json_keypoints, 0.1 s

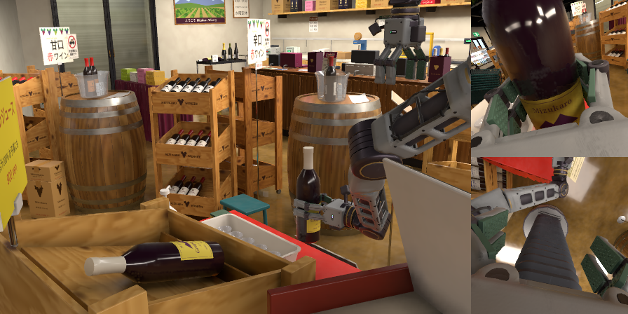R 424 76 438, 0 0 -100, 0 -100 0, 112. L 717 97 39, 98 20 2, 20 -98 0, 72. Camera -251 1087 580, 77 -58 -27, -60 -80 -3
{"right": {"points": [424.5, 75.8, 558.0, 424.2, 141.5, 437.8, 424.2, 9.6, 438.1]}, "left": {"points": [599.1, 73.0, 37.5, 725.9, 52.1, 39.5, 707.3, 142.4, 39.1]}}

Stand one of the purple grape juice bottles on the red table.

{"right": {"points": [423.6, 75.8, 558.2, 423.5, 141.7, 438.1, 423.5, 9.7, 438.3]}, "left": {"points": [598.3, 71.4, 4.2, 724.0, 53.9, 6.1, 708.2, 134.8, 6.3]}}
